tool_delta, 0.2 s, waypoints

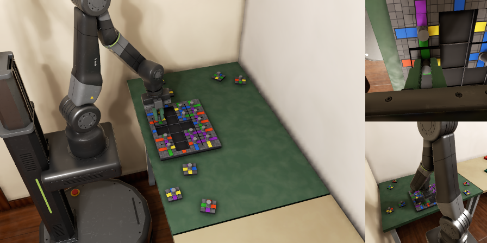R -98 1039 1127, 8 100 -5, 95 -6 30, 14. Base. Camera 1079, 0 69 73, 100 0 0

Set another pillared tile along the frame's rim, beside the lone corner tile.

R501498501500500500495 B500500500
